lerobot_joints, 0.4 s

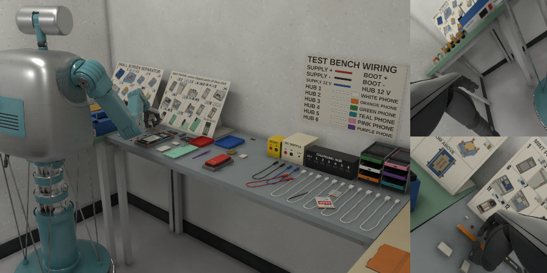R joints 33 13 -30 94 -2 -83 45, 561 -176 809, 0 0 -100, 96 -27 1, 5, tips 18 33 106, 18 62 108, 6 43 74. L joints -66 -9 23 128 60 -29 -56, 80 305 720, 0 0 -100, -100 -1 0, 96, tips 15 12 123, 21 -106 124, 4 -106 125. Torso joints 296. Base. Camera -1157 -1361 1543, 83 42 -36, 45 -89 -1
{"right_j1.pos": 33.4, "right_j2.pos": 13.4, "right_j3.pos": -30.2, "right_j4.pos": 93.6, "right_j5.pos": -2.0, "right_j6.pos": -82.6, "right_j7.pos": 44.6, "right_grip.pos": 5, "right_thumb_x.pos": 17.6, "right_thumb_y.pos": 32.6, "right_thumb_z.pos": 106.4, "right_index_x.pos": 18.1, "right_index_y.pos": 61.8, "right_index_z.pos": 107.6, "right_middle_x.pos": 6.2, "right_middle_y.pos": 43.5, "right_middle_z.pos": 74.1, "left_j1.pos": -66.2, "left_j2.pos": -9.3, "left_j3.pos": 23.3, "left_j4.pos": 128.4, "left_j5.pos": 59.6, "left_j6.pos": -29.0, "left_j7.pos": -55.7, "left_grip.pos": 100, "left_thumb_x.pos": 15.2, "left_thumb_y.pos": 12.0, "left_thumb_z.pos": 123.1, "left_index_x.pos": 21.2, "left_index_y.pos": -105.7, "left_index_z.pos": 124.2, "left_middle_x.pos": 4.1, "left_middle_y.pos": -106.2, "left_middle_z.pos": 125.3, "t1.pos": 296.3, "forward.pos": 0.0, "left.pos": 0.0, "turn_left.pos": 0.0}

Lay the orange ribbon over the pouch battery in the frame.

{"right_j1.pos": 33.2, "right_j2.pos": 13.6, "right_j3.pos": -30.5, "right_j4.pos": 92.8, "right_j5.pos": -2.0, "right_j6.pos": -81.5, "right_j7.pos": 45.2, "right_grip.pos": 5, "right_thumb_x.pos": 17.6, "right_thumb_y.pos": 33.6, "right_thumb_z.pos": 106.4, "right_index_x.pos": 18.0, "right_index_y.pos": 61.1, "right_index_z.pos": 108.1, "right_middle_x.pos": 6.2, "right_middle_y.pos": 43.6, "right_middle_z.pos": 74.6, "left_j1.pos": -66.2, "left_j2.pos": -9.4, "left_j3.pos": 23.3, "left_j4.pos": 128.5, "left_j5.pos": 59.6, "left_j6.pos": -29.0, "left_j7.pos": -55.7, "left_grip.pos": 100, "left_thumb_x.pos": 15.1, "left_thumb_y.pos": 12.0, "left_thumb_z.pos": 123.1, "left_index_x.pos": 21.2, "left_index_y.pos": -105.7, "left_index_z.pos": 124.2, "left_middle_x.pos": 4.1, "left_middle_y.pos": -106.2, "left_middle_z.pos": 125.3, "t1.pos": 296.3, "forward.pos": 0.0, "left.pos": 0.0, "turn_left.pos": 0.0}
